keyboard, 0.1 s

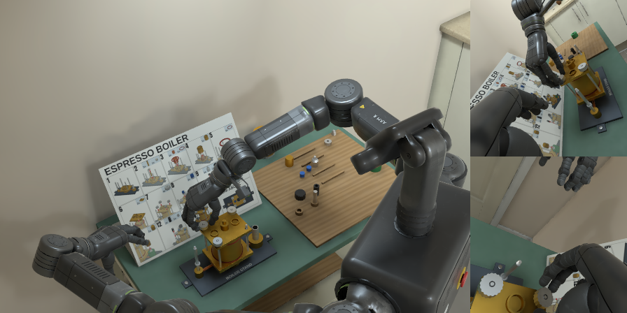R -147 1126 1011, -3 100 -1, -96 -3 -28, 27, tips 14 26 124, 24 68 125, 6 68 126, -10 42 63, -22 39 57. L -319 1072 857, 19 96 21, -61 28 -74, 96, tips 15 12 123, 21 -106 124, 4 -106 125, -13 -107 122, -28 -104 102. Base. Camera 1281, -4 66 75, 100 6 0

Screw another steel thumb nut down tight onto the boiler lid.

R> q7 x1 ring 0 0 1
